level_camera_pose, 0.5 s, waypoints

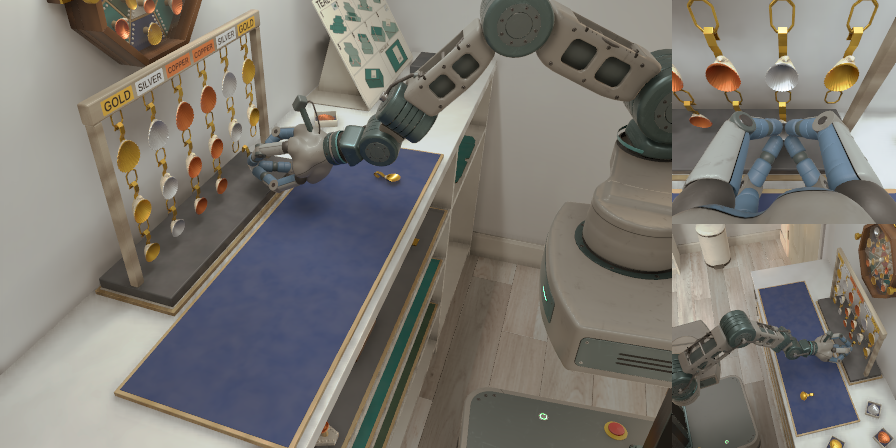R -158 549 1006, -87 35 34, 49 66 57, 11, tips 0 -16 156, 15 0 155, 0 14 155, -15 0 156. Base. Camera 631, -1 57 82, 100 2 0
R460637501413535534549566557011t500500500i500500500m500500500r500500500 B500500500

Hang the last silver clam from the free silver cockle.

R455637504412534534548568555000t500505498i494500497m500493497r508500496
